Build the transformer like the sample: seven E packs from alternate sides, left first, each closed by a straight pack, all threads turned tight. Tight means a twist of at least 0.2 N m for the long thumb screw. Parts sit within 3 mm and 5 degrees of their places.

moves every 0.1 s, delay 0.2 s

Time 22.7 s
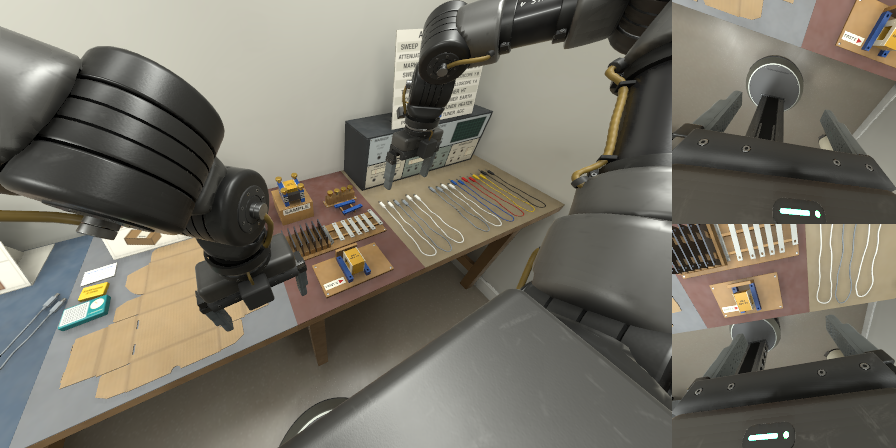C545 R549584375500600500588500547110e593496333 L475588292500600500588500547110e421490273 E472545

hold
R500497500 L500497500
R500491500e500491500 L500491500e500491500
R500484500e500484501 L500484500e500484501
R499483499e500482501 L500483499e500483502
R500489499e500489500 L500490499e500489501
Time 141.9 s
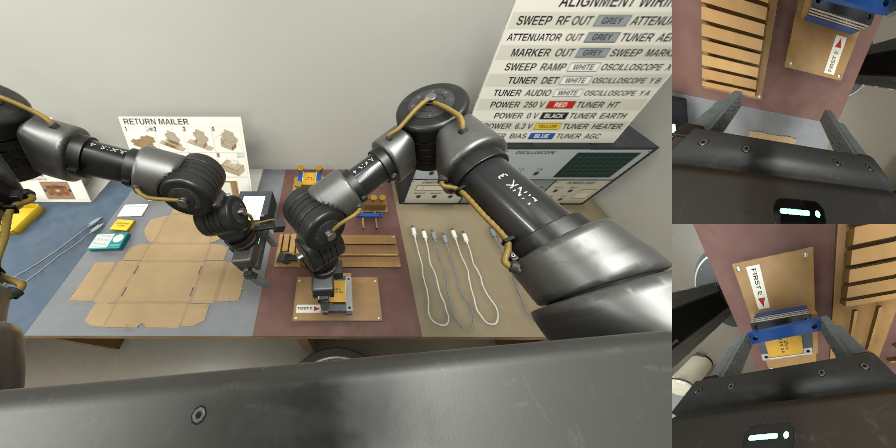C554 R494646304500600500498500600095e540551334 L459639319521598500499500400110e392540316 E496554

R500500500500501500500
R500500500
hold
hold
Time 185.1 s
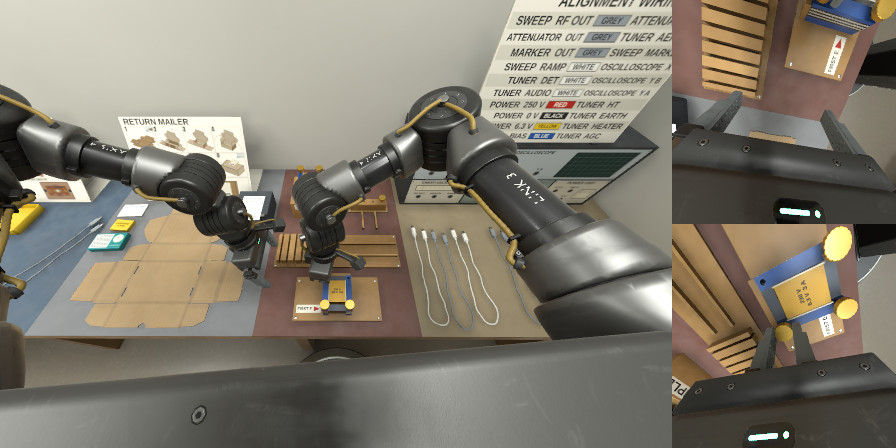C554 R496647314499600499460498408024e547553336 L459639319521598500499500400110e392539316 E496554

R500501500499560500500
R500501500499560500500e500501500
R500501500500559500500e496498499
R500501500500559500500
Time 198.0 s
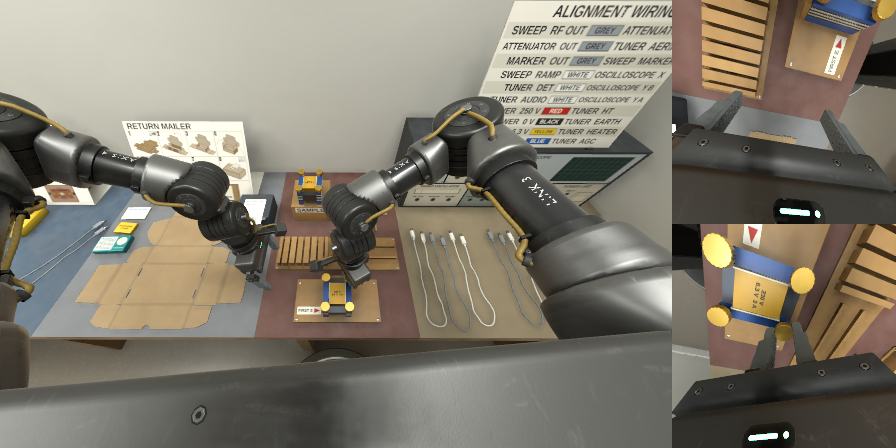C554 R512651314502600503470498595024e556554337 L459643319521598500499500400110e392543317 E496554

R500500499500559501500e504506500
R500500499500555501500
R500500499500536500500
R500500499500513500500
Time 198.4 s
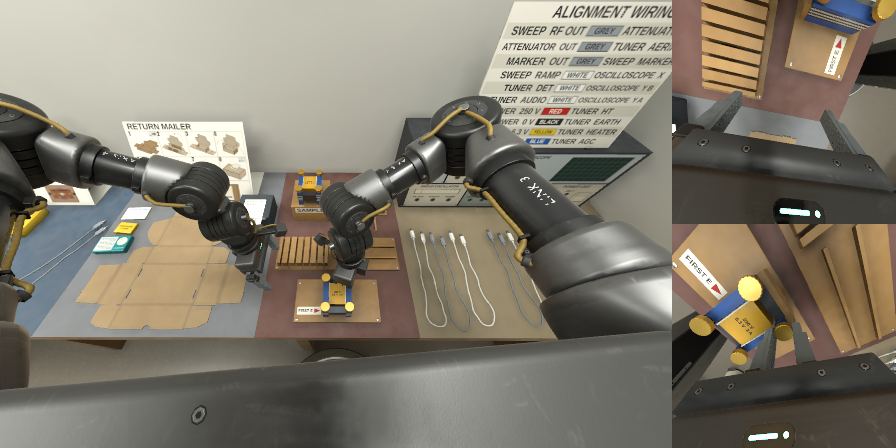C554 R512652313504600501553498585024e558556337 L459644319521598500499500400110e392543317 E496554

hold
hold
R500500499500500500510
R500500499500500500509
hold
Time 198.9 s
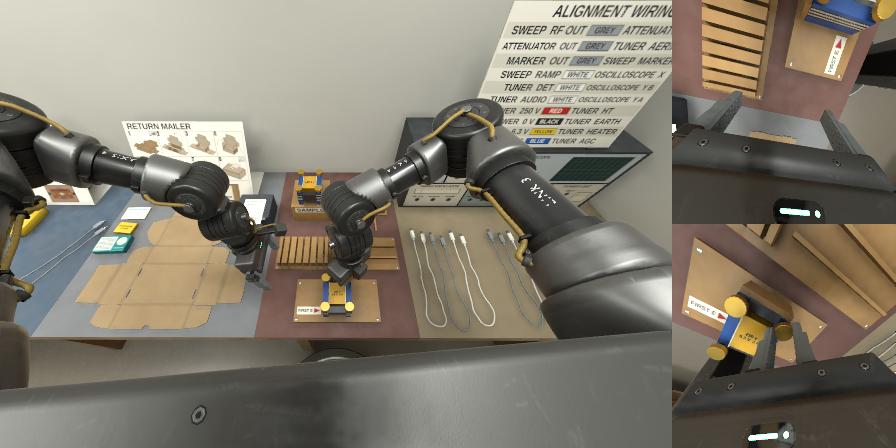C554 R512652314504600500570498571024e558557337 L459644319521598500499500400110e392543317 E496554

R500500500
R500500500500496500500
R500500501499476501500
R500500501499454501500
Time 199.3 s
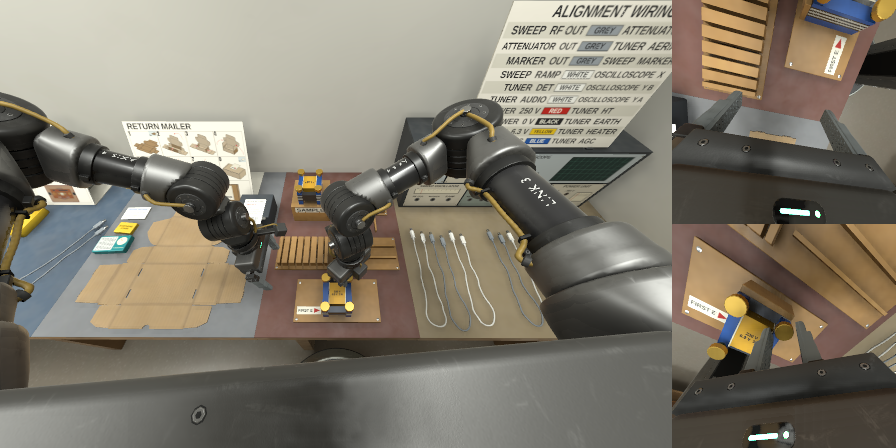C554 R512652313504600500569498573033e558557337 L459644319521598500499500400110e392543317 E496554

R500500500499443501500e500491501
R500500499499441502500
R500499500499440502500
R500500501500440501500
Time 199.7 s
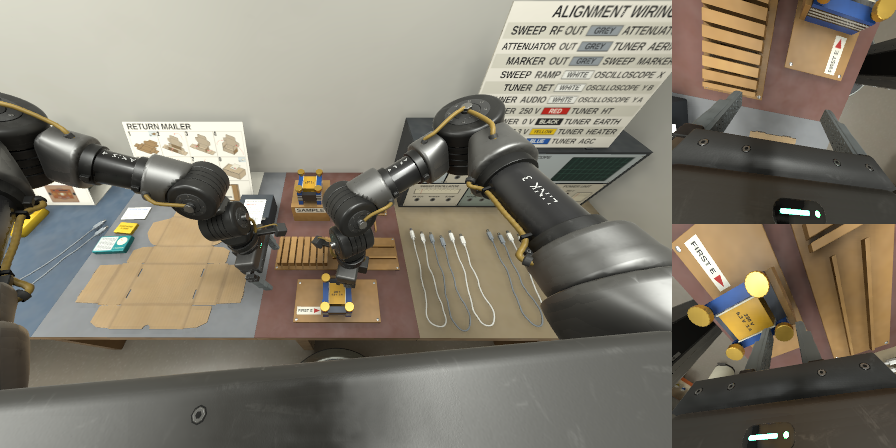C554 R512652314501600500500500600033e558555337 L459644319521598500499500400110e392543317 E496554

R500500501500440501500e497491500 Le500499500
R499500500500440501500
R500499499500440500500
R500499499500440500500
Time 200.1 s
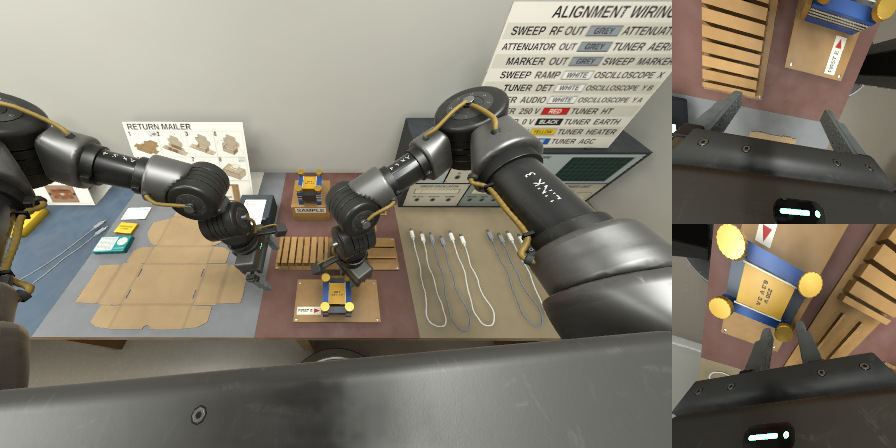C554 R512652314500600500423500564033e558551337 L459644319521598500499500400110e392543317 E496554

R500500500500440500500e496491499 Le500501500
R500500500500440500500
R500500500500440500500
R500500500500440500500e495493499
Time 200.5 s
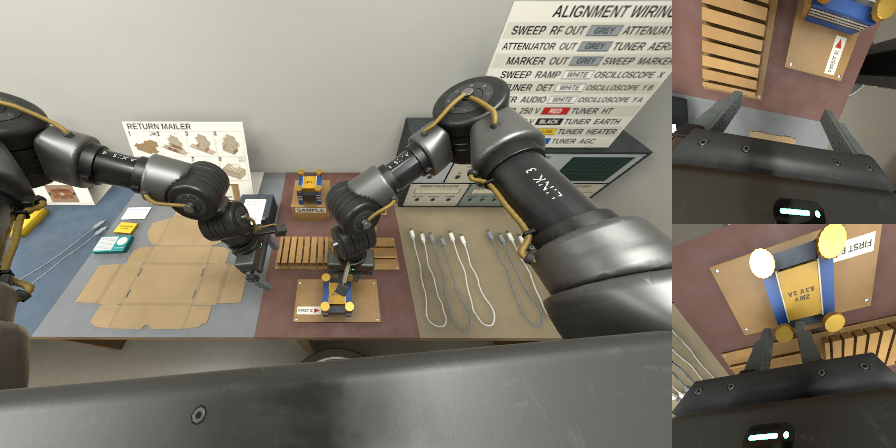C554 R511652314500600500402500481033e556548337 L459644319521598500499500400110e392543317 E496554

R500500500500440500500
R500499500500440500500
R501500500500441501500e497492499
R500500500500440501500
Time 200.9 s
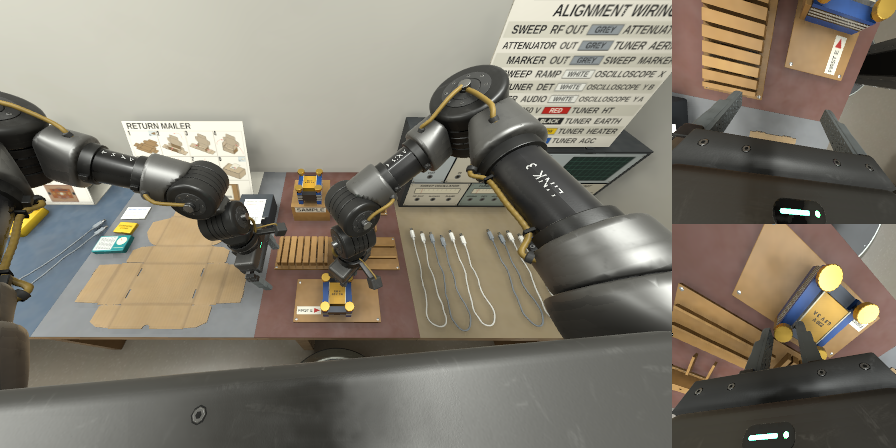C554 R512651314500600500452500413033e554545337 L459643319521598500499500400110e392543317 E496554

R500500500500440500500
R500499500500440500500e493491498
R500500500500440500500e496495499
R500500500500440500500e503502501
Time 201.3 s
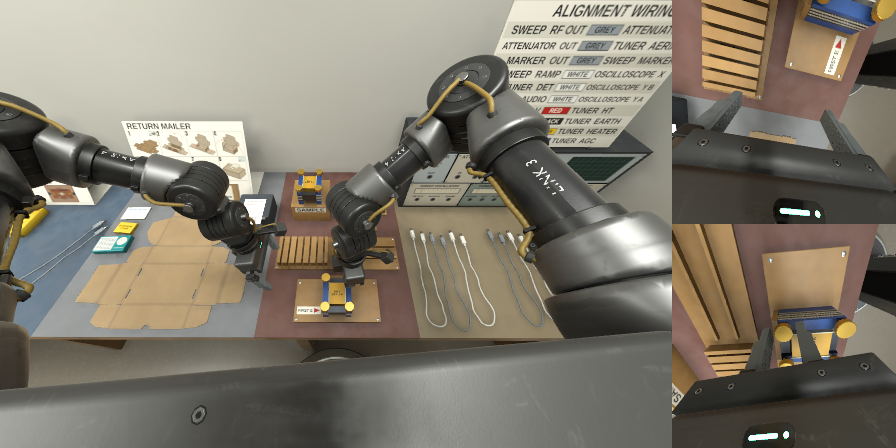C554 R512652314500600500536500407033e552541336 L459644319521598500499500400110e392543317 E496554

R500500500500440500500
R501500500500441500500
R501500500500441500500
R500500499500444500480
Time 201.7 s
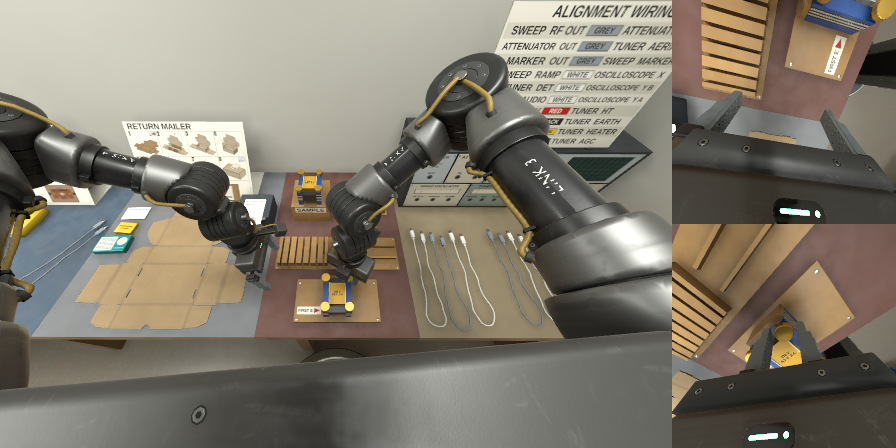C554 R512652314500600500595500468033e551541336 L459644319521598500499500400110e392543317 E496554

R500499500501464500500
R500499500500491500500
R500500500500523500500
R500500500500548500500e503505501
